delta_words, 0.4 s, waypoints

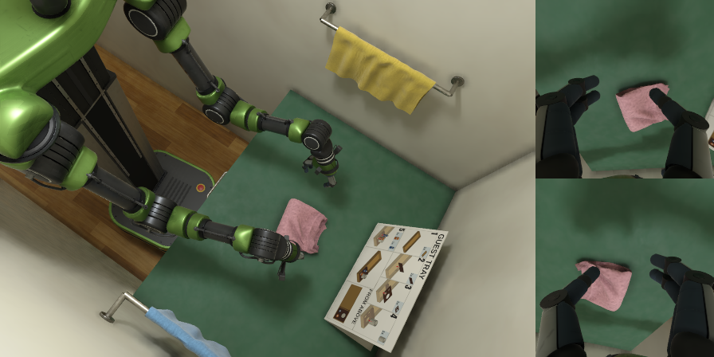R 149 1211 159, 0 100 0, -100 0 6, 70, tips 0 -44 146, 12 43 147, -12 43 147. L 284 1208 442, 0 100 0, 70 0 -71, 69, tips 0 44 146, 12 -43 147, -12 -42 147. Base. Camera 2170, 8 94 33, 100 -9 0

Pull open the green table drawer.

R up 1 away 2 tipaway 0 open 1t500500500i500500500m500500500 L left 1 away 1 tipaway 0 open 1t500500500m500499500 B405549471
